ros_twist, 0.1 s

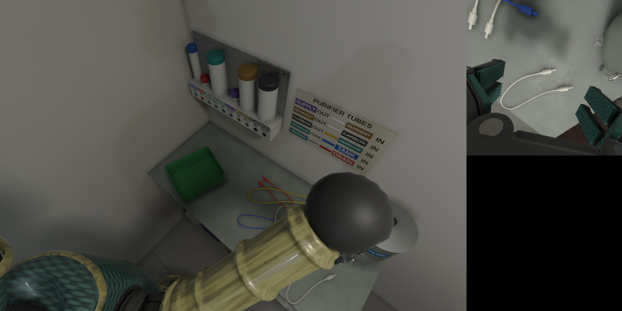R 393 -668 150, 0 0 -100, 0 -100 0, 112. Base. Camera 144 -434 1174, 54 17 -82, 19 -98 -7

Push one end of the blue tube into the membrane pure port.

twist: {linear: {x: 0.000, y: 0.000, z: 0.000}, angular: {x: 0.00, y: 0.00, z: 0.00}}
gripper: {position: 0.112}
cmd_vel: {linear: {x: 0.033, y: 0.001}, angular: {z: 0.50}}
